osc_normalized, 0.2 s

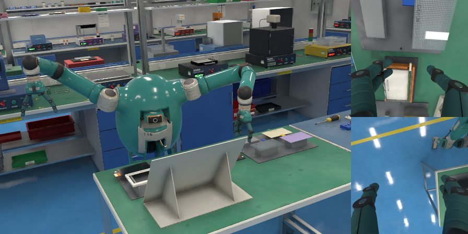R 222 -575 323, 2 0 -100, 0 100 0, 126, tips 0 -75 146, 12 74 147, -12 74 147. L 408 408 107, -1 -1 -100, 99 16 -1, 73, tips 0 46 146, 12 -44 147, -12 -44 147. Base. Camera 1967 -358 824, -91 24 -33, 27 96 -5

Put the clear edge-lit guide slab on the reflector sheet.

[0.000, 0.000, 0.000, 0.000, 0.000, 0.000, -1.00, 0.000, 0.000, 0.000, 0.000, 0.000, 0.000, 0.000, 0.000, 0.000, 0.071, 0.280, 0.003, 0.000, 0.000, 0.000, -0.16, 0.000, 0.000, 0.000, 0.000, 0.000, 0.000, 0.000, 0.000, 0.000, 0.000, 0.000, 0.000]
